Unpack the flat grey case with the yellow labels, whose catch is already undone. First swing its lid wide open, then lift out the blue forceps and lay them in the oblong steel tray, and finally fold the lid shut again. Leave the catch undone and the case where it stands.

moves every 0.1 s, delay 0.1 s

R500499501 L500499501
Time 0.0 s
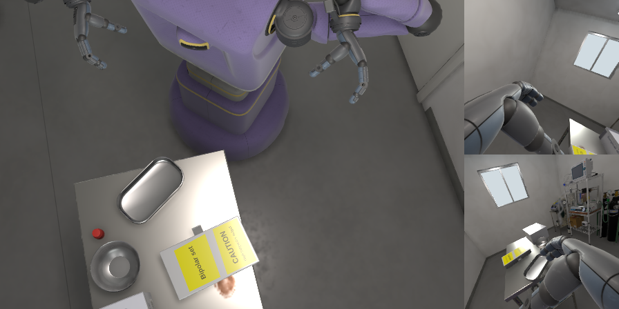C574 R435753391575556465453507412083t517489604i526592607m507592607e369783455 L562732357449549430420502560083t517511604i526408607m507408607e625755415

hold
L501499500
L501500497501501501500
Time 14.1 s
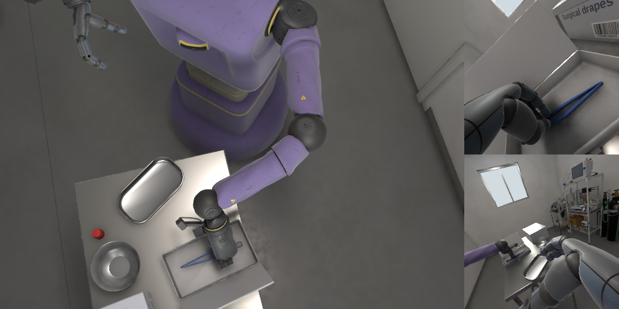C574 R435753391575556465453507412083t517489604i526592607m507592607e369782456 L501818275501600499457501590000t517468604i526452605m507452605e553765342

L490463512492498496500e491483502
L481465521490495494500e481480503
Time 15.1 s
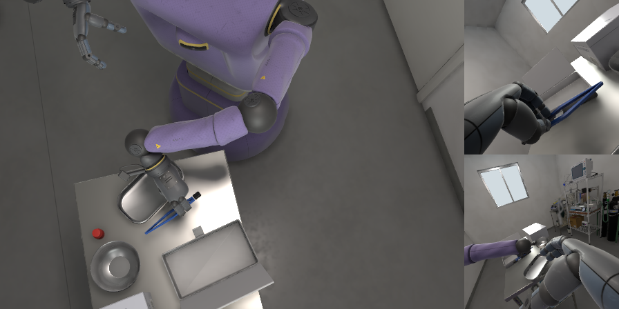C574 R435753391575556465453507412083t517489604i526592607m507592607e369782456 L473802306523594475436534569000t517468604i526452605m507452605e522753350

L470511534507490507500e468511514
L474511531507491507500e471507515
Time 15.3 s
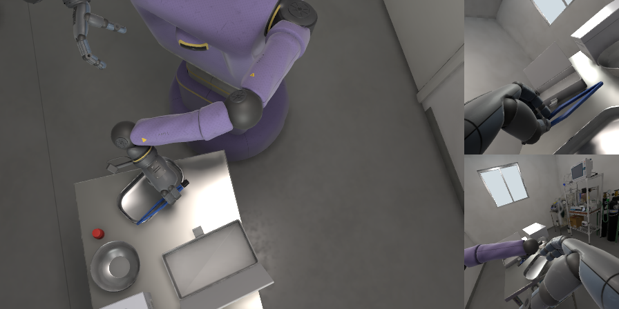C574 R434753391575556465453507412083t517489604i526592607m507592607e369782455 L465805313520596481430528565000t517468604i526452605m507452605e514755353

L480507524505493506500e478506512
L487505516504496504500
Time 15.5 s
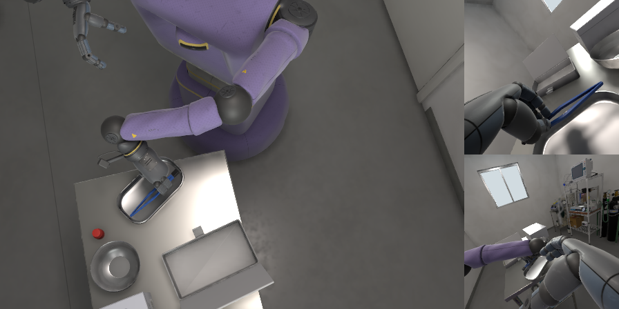C574 R434753391575556465453507412083t517489604i526592607m507592607e369782456 L459807320516598486424521562000t517468604i526452605m507452605e508756356

L494502508503498502500
hold
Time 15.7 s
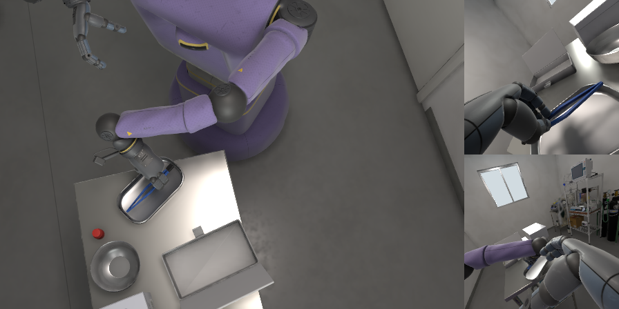C574 R434753391575556465453507412083t517489604i526592607m507592607e369782456 L457808323514598490422518560000t517468604i526452605m507452605e505757357

hold
hold
hold
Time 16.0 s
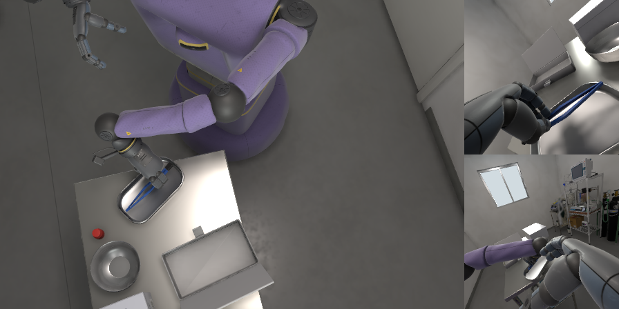C574 R434753391575556465453507412083t517489604i526592607m507592607e369782456 L457808323514599490422517560000t517468604i526452605m507452605e505757358

hold
L502499500
L503499499
hold
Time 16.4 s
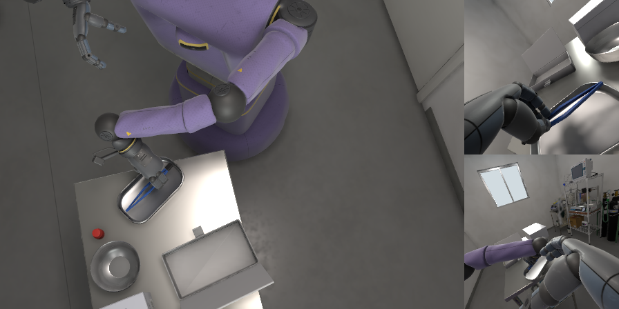C574 R434753391575556465453507412083t517489604i526592607m507592607e369782456 L457808323514599490422517560000t517468604i526452605m507452605e505757358

hold
hold
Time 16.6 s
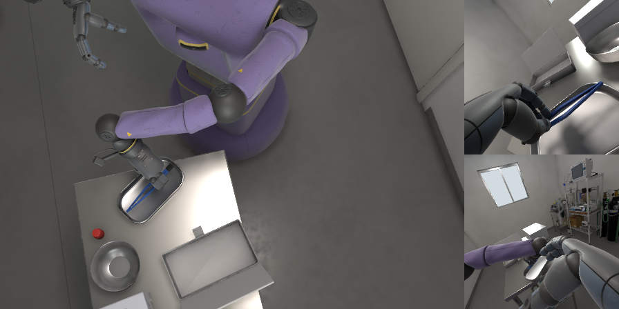C574 R434753391575556465453507412083t517489604i526592607m507592607e369782456 L457809322514599490422517560000t517468604i526452605m507452605e505757357

L501502501501499503500
L501506501503498506500
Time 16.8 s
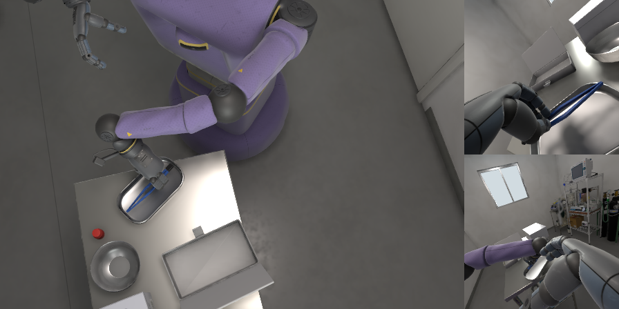C574 R434753391575556465453507412083t517489604i526592607m507592607e369782456 L457809322514599490422517560000t517468604i526452605m507452605e505757357

L502512501505498508500
L502517501506498509500
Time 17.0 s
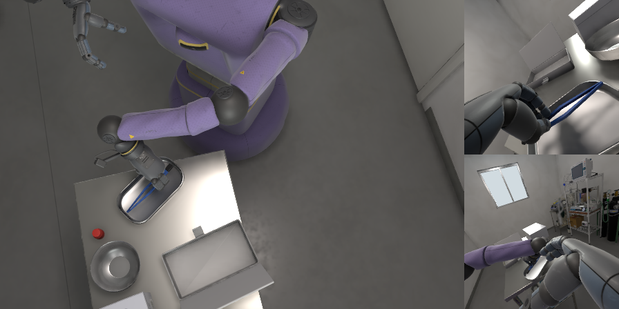C574 R434753391575556465453507412083t517489604i526592607m507592607e369782456 L457811322508599493420511559000t517468604i526452605m507452605e506758356

L502519501504498506500
L501519501502499503500
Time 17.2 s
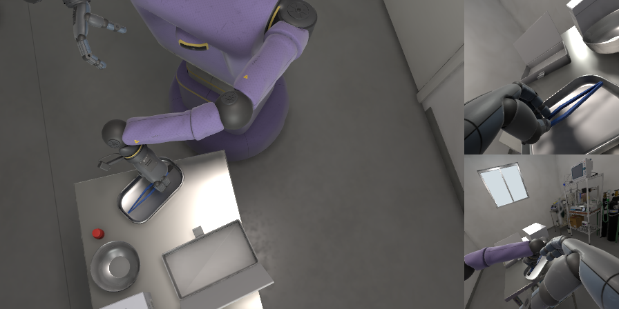C574 R435753391575556465453507412083t517489604i526592607m507592607e369782456 L457815322502600498419503558000t517468604i526452605m507452605e509760354

L501514502
L501508501
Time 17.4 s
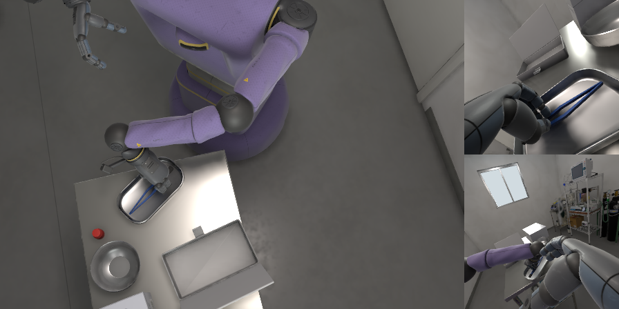C574 R434753391575556465453507412083t517489604i526592607m507592607e369782456 L457820323501600499419501558000t517468604i526452605m507452605e509763354

L501503501
hold
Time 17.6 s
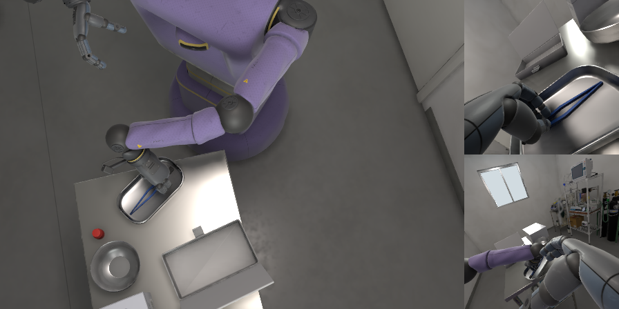C574 R434753391575556465453507412083t517489604i526592607m507592607e369782456 L457821323501600499419502558000t517468604i526452605m507452605e509764353

hold
L501499501t502486494i500511494m500504498
L501497501499500500500t501493497i500505497m500499500
Lt500506501i500492500m500490501
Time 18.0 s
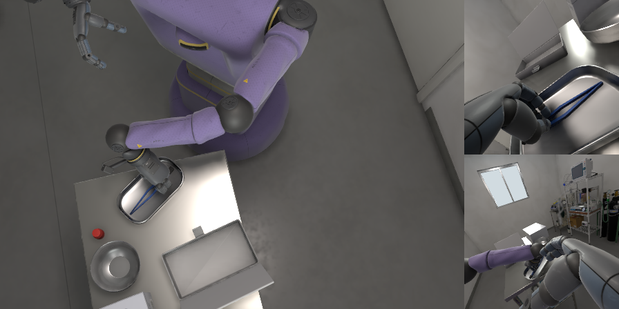C574 R434753391575556465453507412083t517489604i526592607m507592607e369782456 L457821323501600499419502558000t517468604i526452605m507452605e509764353

L501497501t500516502i500484501m500485501
L501493501500501500500t500519502i500483501m500484501
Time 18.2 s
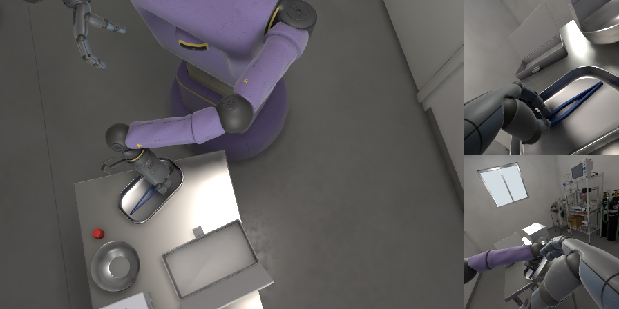C574 R434753391575556465453507412083t517489604i526592607m507592607e369782456 L457821323501600498419502558002t517468603i526450605m507450605e509764353

L501487501500503499500t500514501i500489501
L501476501499506498500t500506500i500496500e501484503
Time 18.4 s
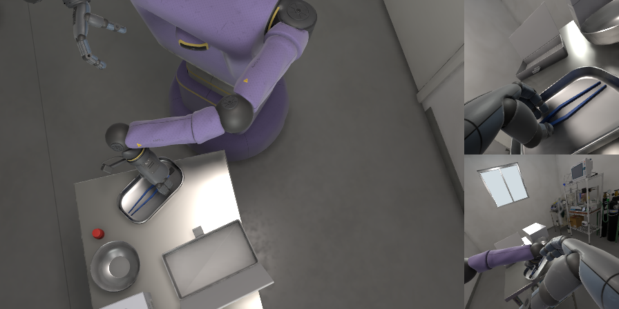C574 R434753391575556465453507412083t517489604i526592607m507592607e369782456 L456820323501600498419502558025t517479605i526439606m507439606e509763354

L502467500497509496500
L509462492495512495500
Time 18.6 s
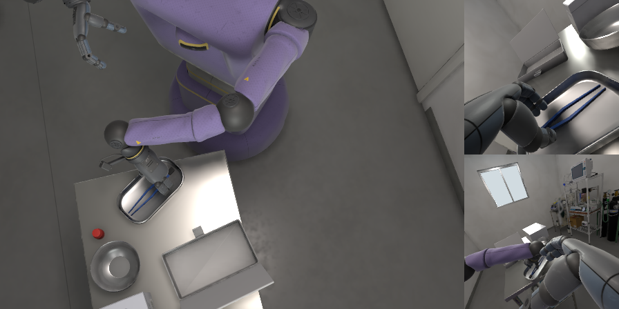C574 R434753391575556465453507412083t517489604i526592607m507592607e369782456 L456815323502600497422504562035t517485605i526434606m507434606e510760354

L516463483495513495500
L524471473495512497500
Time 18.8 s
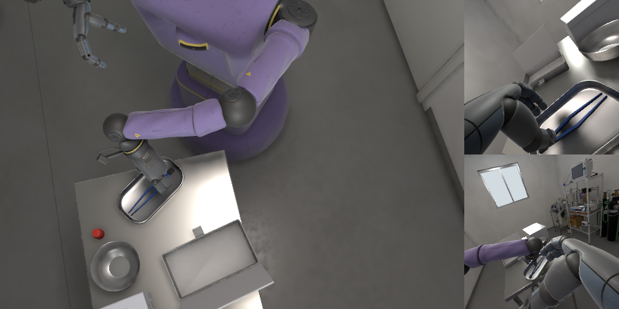C574 R434753391575556465453507412083t517489604i526592607m507592607e369782456 L458807321506600493428509568035t517485605i526434606m507434606e512754354

L530481466496510498500e530486491
L533485463496509497500
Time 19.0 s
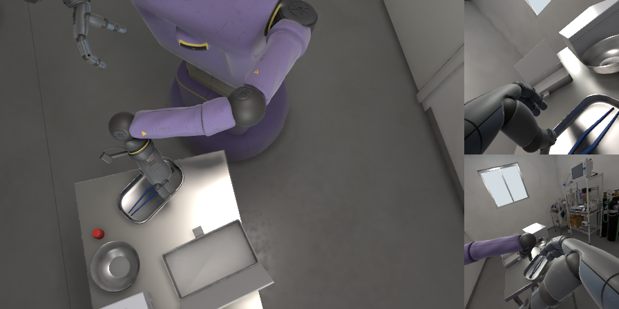C574 R434753391575556465453507412083t517489604i526592607m507592607e369782456 L463800315508599489435514575035t517485605i526434606m507434606e518750352

L532485463495509497500
L532485464496509498500
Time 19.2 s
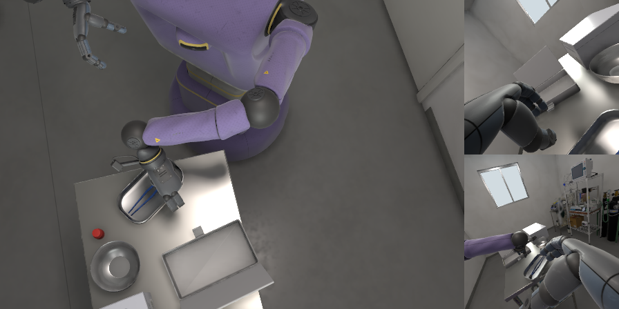C574 R435753391575556465453507412083t517489604i526592607m507592607e369782456 L470797307509598485440517578035t517485605i526434606m507434606e525747350

L532486464496509498500
L532485463496509498500e528497496
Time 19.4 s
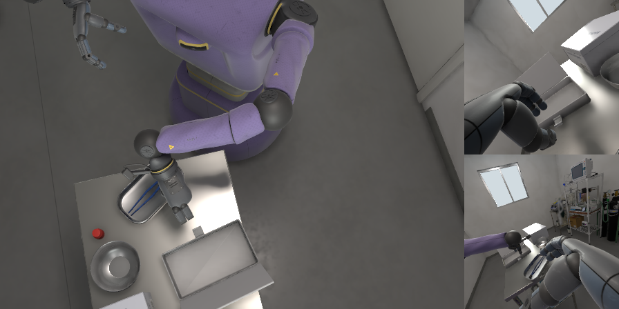C574 R434753391575556465453507412083t517489604i526592607m507592607e369782456 L477794299510598482446521582035t517485605i526434606m507434606e532746349

L532486463496509498500e526496498
L532485464495508498500
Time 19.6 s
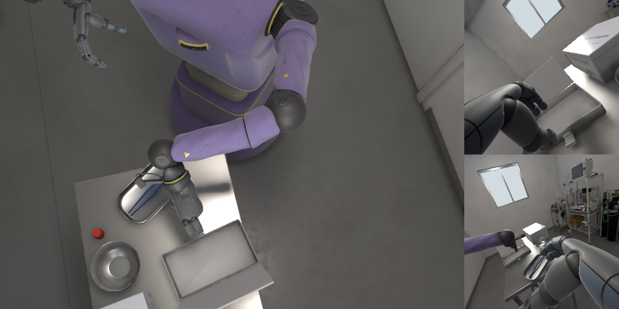C574 R435753391575556465453507412083t517489604i526592607m507592607e369782456 L484791290510597478453524585035t517485605i526434606m507434606e539745348

L532486464495508498500
L532485464496509498500
